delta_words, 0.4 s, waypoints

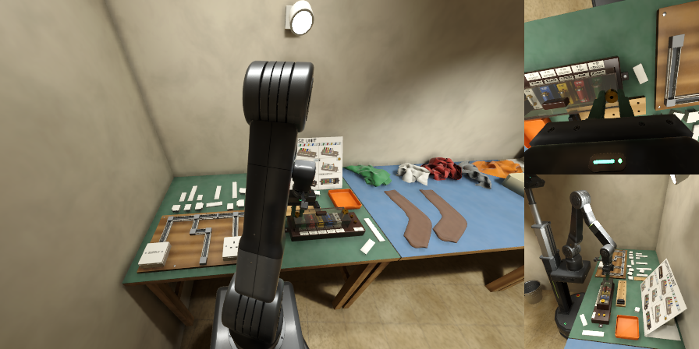R 149 590 494, 0 100 0, -100 0 -1, 21. Base. Camera 704, 0 61 79, 100 0 0

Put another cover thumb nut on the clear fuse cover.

R down 2 ccw 25 open 10 B500500500
